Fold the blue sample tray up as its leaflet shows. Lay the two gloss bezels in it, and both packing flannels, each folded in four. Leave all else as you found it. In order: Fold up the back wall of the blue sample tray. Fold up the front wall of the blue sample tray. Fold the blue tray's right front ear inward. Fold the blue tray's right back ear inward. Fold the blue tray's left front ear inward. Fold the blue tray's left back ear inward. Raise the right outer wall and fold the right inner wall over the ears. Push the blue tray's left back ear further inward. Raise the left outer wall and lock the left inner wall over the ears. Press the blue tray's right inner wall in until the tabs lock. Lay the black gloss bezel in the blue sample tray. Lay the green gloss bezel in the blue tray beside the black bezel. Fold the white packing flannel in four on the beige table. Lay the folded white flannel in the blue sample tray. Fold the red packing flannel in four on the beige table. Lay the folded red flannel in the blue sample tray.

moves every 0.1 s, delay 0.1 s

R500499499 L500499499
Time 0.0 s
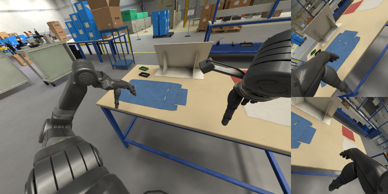C540 R561570305500600500567500574096t515488623i521606624m504606625r487607622l472604602e601531231 L464581341500600500433500426096t515512623i521394624m504394625r487393622l472396602e392584304 E544532

E510501
E535502
E569503
R500499498 E600505
E617506
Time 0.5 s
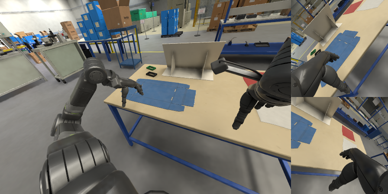C539 R569571298500600500575500566096t515488623i521606624m504606625r487607622l472604602e601531220 L477581345500600500425500434096t515512623i521394624m504394625r487393622l472396602e401584315 E550533

E617506
E596505
E562503
hold
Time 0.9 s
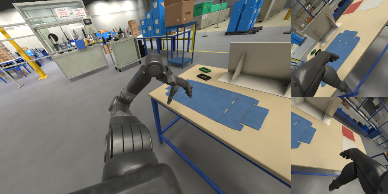C536 R594572259500600500597500525096t515488623i521606624m504606625r487607622l472604602e586532175 L533583343500600500403500475096t515512623i521394624m504394625r487393622l472396602e452585351 E577534

hold
hold
hold
hold
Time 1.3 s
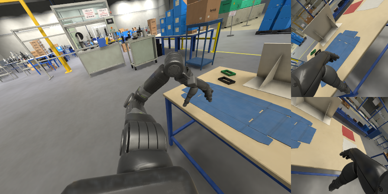C535 R597572248500600500599500514096t515488623i521606624m504606625r487607622l472604602e580533166 L545583339500600500401500486096t515512623i521394624m504394625r487393622l472396602e466586356 E583534

hold
E498500
E481498
E452494
E417489
E389485
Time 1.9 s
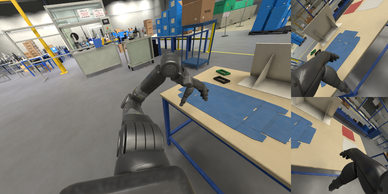C535 R595572254500600500598500520096t515488623i521606624m504606625r487607622l472604602e584532171 L538583341500600500402500480096t515512623i521394624m504394625r487393622l472396602e458585353 E580534

E376483
E380483
E403487
E439492
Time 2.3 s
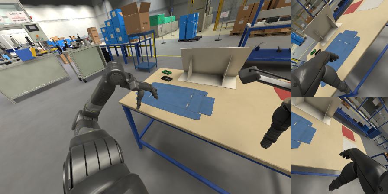C537 R572572294500600500578500563096t515488623i521606624m504606625r487607622l472604602e601532215 L481582345500600500422500437096t515512623i521394624m504394625r487393622l472396602e405585319 E552530

hold
hold
hold
hold
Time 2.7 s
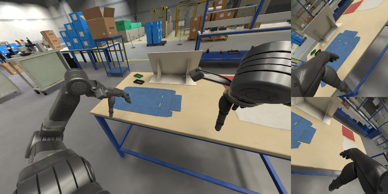C537 R557572307500600500563500578096t515488623i521606624m504606625r487607622l472604602e601532236 L457582339500600500437500422096t515512623i521394624m504394625r487393622l472396602e388585297 E540529

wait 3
B499503500
B497509500
B495516500
B493522500
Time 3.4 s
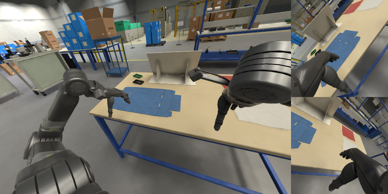C537 R556572308500600500563500578096t515488623i521606624m504606625r487607622l472604602e600532237 L456582339500600500437500422096t515512623i521394624m504394625r487393622l472396602e387585297 E540529

B492528499
B490534499
B488540499
B486545499
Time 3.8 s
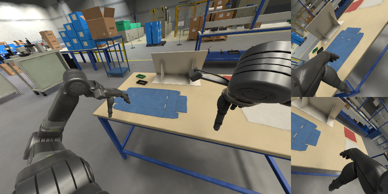C537 R556572308500600500563500578096t515488623i521606624m504606625r487607622l472604602e600532237 L456582339500600500437500422096t515512623i521394624m504394625r487393622l472396602e387585297 E540529

B485550499
B483554499
B482557499
B481561499
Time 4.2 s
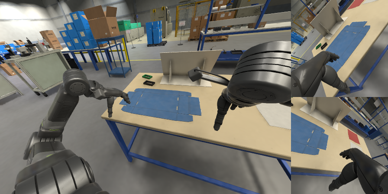C537 R556572308500600500563500578096t515488623i521606624m504606625r487607622l472604602e600532236 L456582339500600500437500422096t515512623i521394624m504394625r487393622l472396602e388585296 E540529

B481563499
B480565499
L501498498 B480567498
B480568499
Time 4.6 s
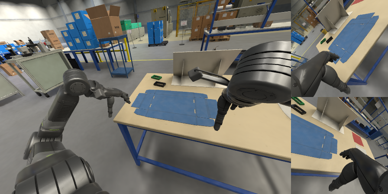C537 R556572308500600500563500578096t515488623i521606624m504606625r487607622l472604602e600532236 L457582339500600500437500422096t515512623i521394624m504394625r487393622l472396602e387585297 E540529

B479568499
B479567499
B480565498
B481564499
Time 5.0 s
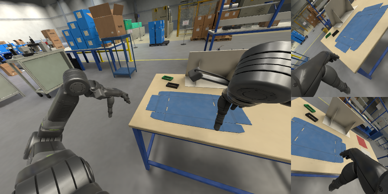C537 R556572308500600500563500578096t515488623i521606624m504606625r487607622l472604602e601532236 L457582338500600500437500422096t515512623i521394624m504394625r487393622l472396602e388585296 E540529

B481561499
B482559499
B483555499
B484552499
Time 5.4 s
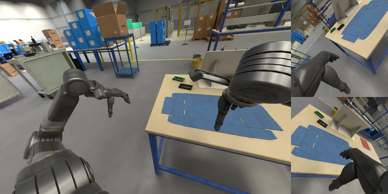C537 R557572307500600500563500578096t515488623i521606624m504606625r487607622l472604602e601532236 L457582338500600500437500422096t515512623i521394624m504394625r487393622l472396602e388585296 E540529

B485548499
B487541499
B489536499
B491530499
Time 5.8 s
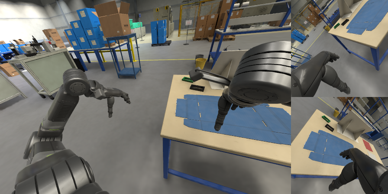C537 R557572307500600500563500578096t515488623i521606624m504606625r487607622l472604602e602532236 L457582338500600500437500422096t515512623i521394624m504394625r487393622l472396602e389585296 E540529

B493524500
B495518500
B497512500
hold
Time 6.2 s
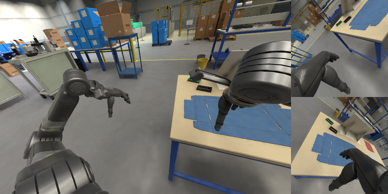C537 R557572307500600500563500578096t515488623i521606624m504606625r487607622l472604602e602532236 L457582338500600500437500422096t515512623i521394624m504394625r487393622l472396602e388585297 E540529

B499502499
B499504497
B499508495
B499512493
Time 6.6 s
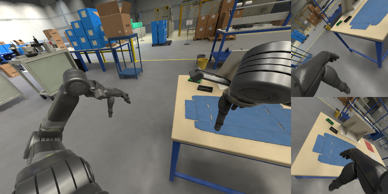C537 R556572307500600500563500578096t515488623i521606624m504606625r487607622l472604602e600532236 L457582338500600500437500422096t515512623i521394624m504394625r487393622l472396602e387585297 E540529

B499516490
B498520488
B498523485
B498526484
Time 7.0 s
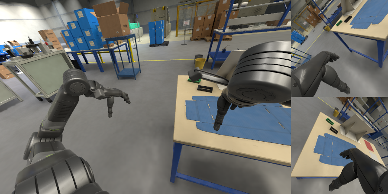C537 R556572308500600500563500578096t515488623i521606624m504606625r487607622l472604602e600532237 L456582339500600500437500422096t515512623i521394624m504394625r487393622l472396602e387585297 E540529

B498529481
B497533479
B497536477
B497540476
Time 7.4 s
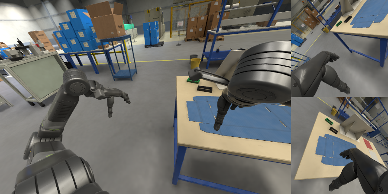C537 R556572308500600500563500578096t515488623i521606624m504606625r487607622l472604602e600532236 L457582338500600500437500422096t515512623i521394624m504394625r487393622l472396602e387585297 E540529

B497542474
B497545471
B497548470
B496551468
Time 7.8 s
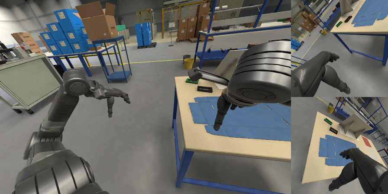C537 R556572308500600500563500578096t515488623i521606624m504606625r487607622l472604602e601532237 L457582339500600500437500422096t515512623i521394624m504394625r487393622l472396602e388585297 E540529

B496553467
B496555465
B496558464
B496560462
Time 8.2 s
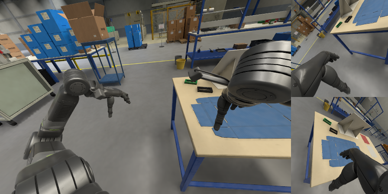C537 R556572308500600500563500578096t515488623i521606624m504606625r487607622l472604602e601532237 L457582338500600500437500422096t515512623i521394624m504394625r487393622l472396602e388585297 E540529

B496562461
B496564459
B496565459
B496567458
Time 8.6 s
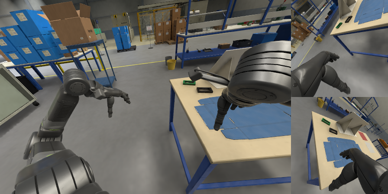C537 R556572308500600500563500578096t515488623i521606624m504606625r487607622l472604602e601532236 L457582338500600500437500422096t515512623i521394624m504394625r487393622l472396602e388585297 E540529

B496567458
B496568457
B496569457
B496570456
